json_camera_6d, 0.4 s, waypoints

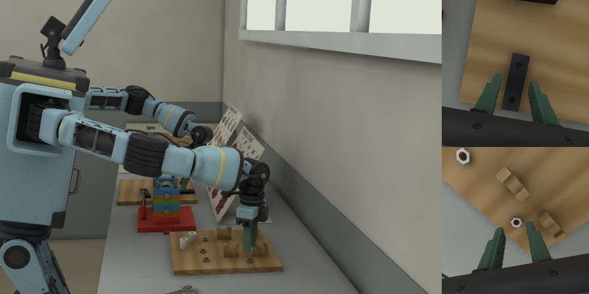R 80 271 1477, -3 98 20, 39 -17 91, 31. L -146 144 2084, -36 92 15, -14 -22 97, 40. Base. Camera 648, 3 -98 -22
{"right": {"position": [0.080, 0.271, 1.477], "rotation": [-0.922, -0.107, 0.372, 0.386, -0.173, 0.906], "gripper": 0.031}, "left": {"position": [-0.146, 0.144, 2.084], "rotation": [-0.922, -0.324, -0.211, -0.145, -0.217, 0.965], "gripper": 0.040}, "base": [0.000, 0.000, 0.000]}

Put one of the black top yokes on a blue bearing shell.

{"right": {"position": [0.080, 0.271, 1.477], "rotation": [-0.922, -0.107, 0.372, 0.386, -0.173, 0.906], "gripper": 0.031}, "left": {"position": [-0.145, 0.167, 2.091], "rotation": [-0.921, -0.323, -0.218, -0.153, -0.217, 0.964], "gripper": 0.040}, "base": [0.000, 0.000, 0.000]}
